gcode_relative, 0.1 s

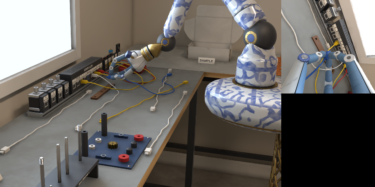R 610 -26 89, 82 15 -55, 42 -81 40, 11, tips 0 -15 145, 8 5 143, -13 10 146. Base. Camera 70 1492 527, 26 -92 -31, -96 -27 2

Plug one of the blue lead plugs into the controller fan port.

G91 G1 X15.2 Y-14.8 Z-1.7 A0.2 B0.4 C-1.7 S0.0
M100 (thumb) 0.0 1.0 -1.0
M100 (index) -1.1 -1.0 -1.0
M100 (middle) 1.8 -1.2 -1.7
